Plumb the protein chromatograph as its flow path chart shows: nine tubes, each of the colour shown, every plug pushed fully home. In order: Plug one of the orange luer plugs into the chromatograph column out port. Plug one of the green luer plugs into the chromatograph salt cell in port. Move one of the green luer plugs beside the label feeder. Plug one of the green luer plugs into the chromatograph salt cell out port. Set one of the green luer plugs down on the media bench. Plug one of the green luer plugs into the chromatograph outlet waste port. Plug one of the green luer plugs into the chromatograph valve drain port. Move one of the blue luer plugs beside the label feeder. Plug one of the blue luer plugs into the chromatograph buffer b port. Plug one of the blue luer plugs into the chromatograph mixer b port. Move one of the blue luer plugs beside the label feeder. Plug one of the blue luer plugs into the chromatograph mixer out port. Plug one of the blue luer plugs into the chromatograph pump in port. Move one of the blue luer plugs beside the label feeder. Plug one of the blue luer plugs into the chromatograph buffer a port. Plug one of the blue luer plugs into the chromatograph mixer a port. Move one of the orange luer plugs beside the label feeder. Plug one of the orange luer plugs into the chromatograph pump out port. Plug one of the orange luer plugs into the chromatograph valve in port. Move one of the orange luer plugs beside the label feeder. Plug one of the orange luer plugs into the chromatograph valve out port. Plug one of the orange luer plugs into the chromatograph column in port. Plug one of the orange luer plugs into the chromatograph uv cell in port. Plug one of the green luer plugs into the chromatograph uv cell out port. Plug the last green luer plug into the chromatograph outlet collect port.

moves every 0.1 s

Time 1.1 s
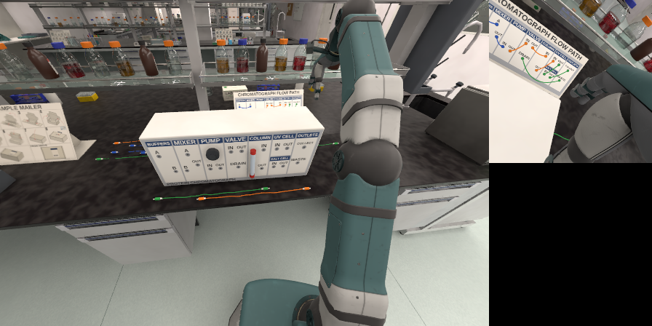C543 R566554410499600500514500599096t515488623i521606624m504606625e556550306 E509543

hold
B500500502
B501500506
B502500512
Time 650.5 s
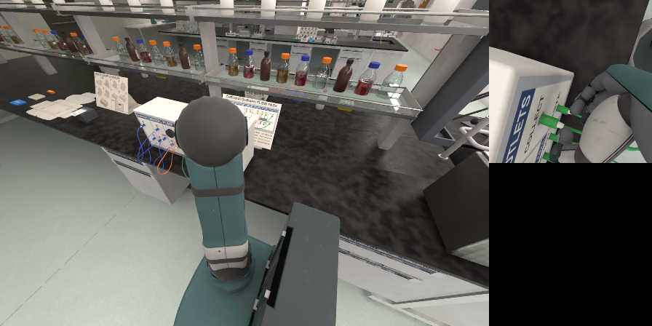C545 R479637402456550575552582476011t517528606i517566607m506543574e490533300 E434546

R485479469503489497500
R478478471504485496500
R474479475505483495500
R473483480505483495500
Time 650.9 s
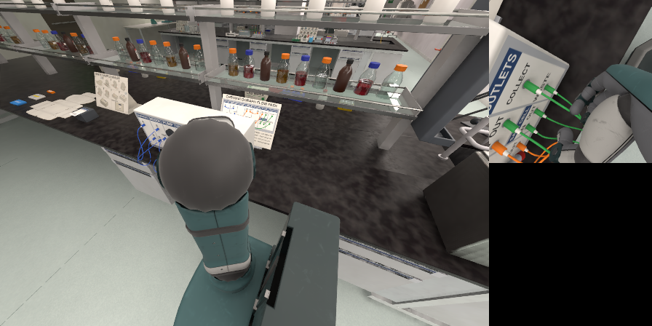C545 R470627390444548567561579494011t517528606i517566607m506543574e492531283 E434546

R473487482504483495500
R474491484504482494500
R475494485504482494500
R475495487504483494500
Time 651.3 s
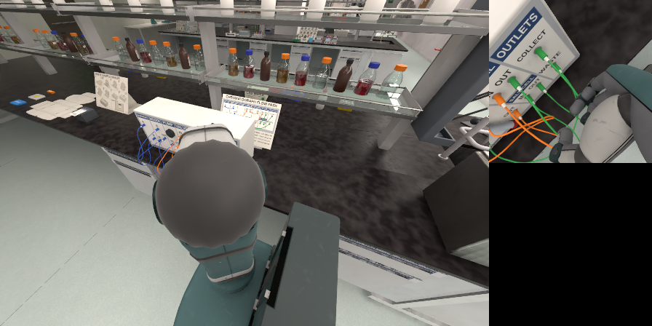C545 R460624383432550554566574515011t517528606i517566607m506543574e494532275 E434546

R475497488503483494500
R475499488503483494500
R476500489504483494500
R476500490504483494500
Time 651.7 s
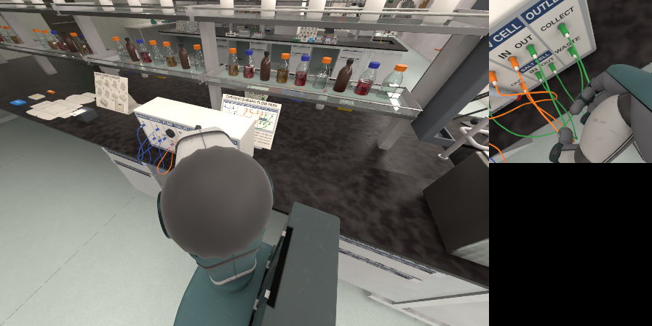C545 R450624377425554539566566535011t517528606i517566607m506543574e496532273 E434546

R476500490504483494500
R476501490504482494500
R477502490505483494500
R477502491505483494500
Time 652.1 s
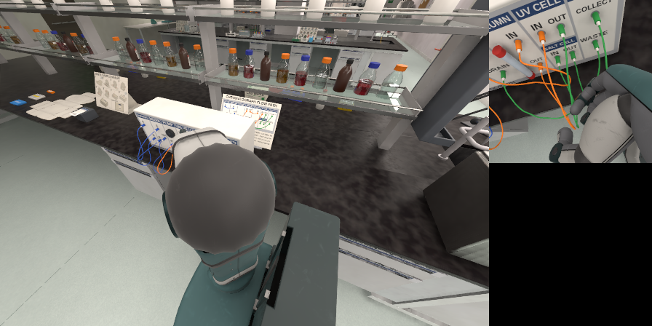C545 R441624373423559524561557556011t517528606i517566607m506543574e496532274 E434546

R476502490504483494500
R476501490504483494500
R476501490505483494500
R476501490506483494500
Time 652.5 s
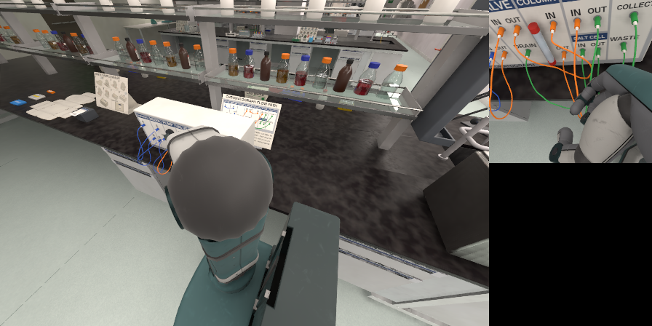C545 R431625368425565509549547573011t517528606i517566607m506543574e496532276 E434546

R476502490505483494500
R476502490505483494500
R476501490506483495500
R476501490506484495500
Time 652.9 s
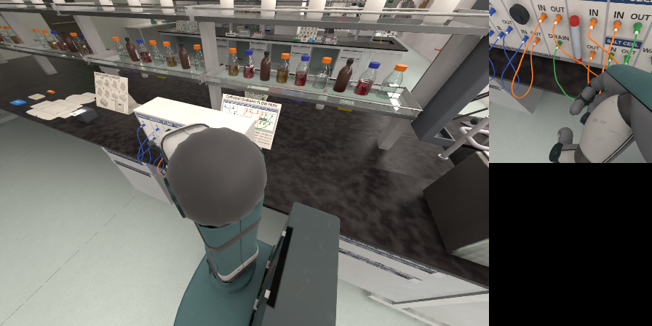C545 R422626364430571496532536587011t517528606i517566607m506543574e495531279 E434546

R476502489506484495500
R476502489506483495500
R476501489506483495500
R476501489506484495500
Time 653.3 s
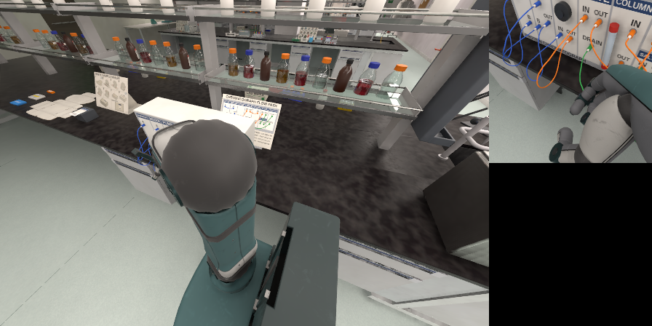C545 R412627359439578487512526596011t517528606i517566607m506543574e493531283 E434546

R475501489506484495500
R476502489507483495500
R476501489507483495500
R475501488507484496500
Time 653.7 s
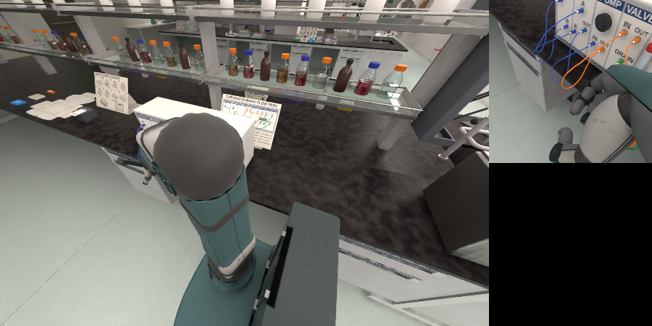C545 R403628355449584481490516598011t517528606i517566607m506543574e489531286 E434546

R475501488507484496500
R475502488507484496500
R475502488508484496500
R475502487508484496500
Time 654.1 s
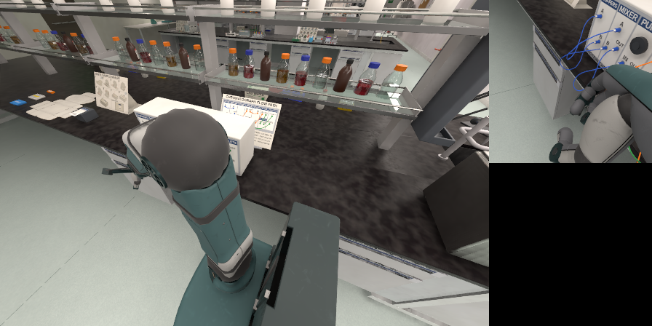C545 R393629350459589480467506594011t517528606i517566607m506543574e485532289 E434546

R476501487508484496500
R476502487508484496500
R475502487508484496500
R475502487509484496500
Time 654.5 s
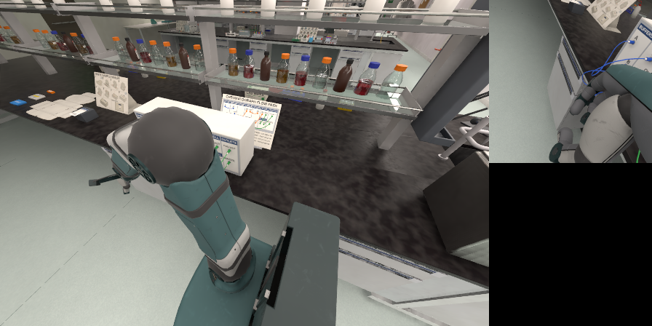C545 R385630346469593482449499586011t517528606i517566607m506543574e479533292 E434546

R475501487509484497500
R476502487508485497500
R478502488507487497500
R483501491506489498500
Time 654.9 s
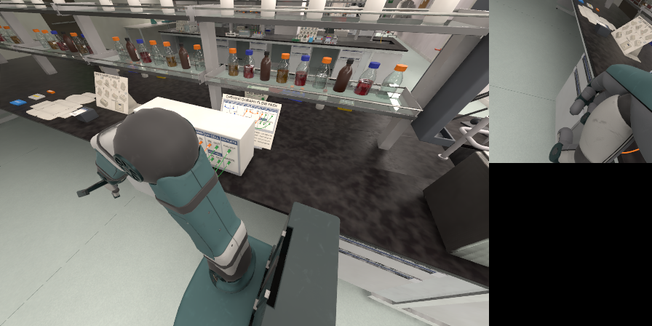C545 R374631341478597489429492570011t517528606i517566607m506543574e474534294 E434546

R488501493505492499500
R493500496
hold
R499500499500500500500
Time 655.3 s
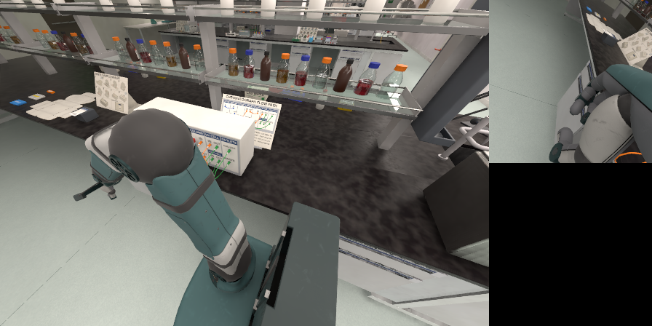C545 R372631340479597491426490566011t517528606i517566607m506543574e472534294 E434546

R500500499
hold
hold
hold
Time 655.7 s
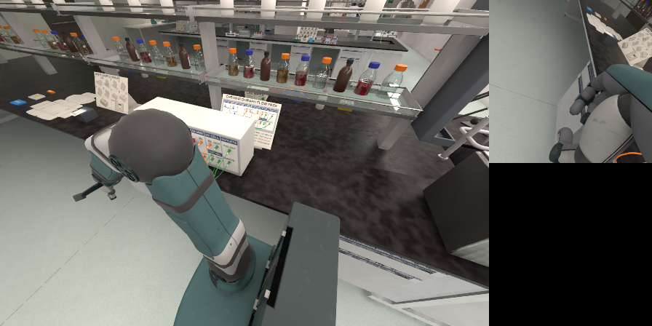C545 R372631340479597491426490566011t517528606i517566607m506543574e472534294 E434546

hold
hold
hold
hold
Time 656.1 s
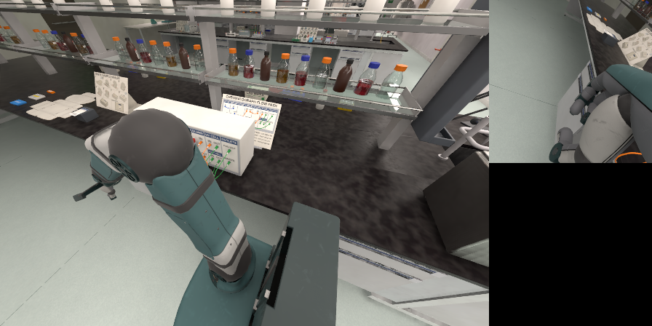C545 R372631340479597491426490566011t517528606i517566607m506543574e472534294 E434546

done
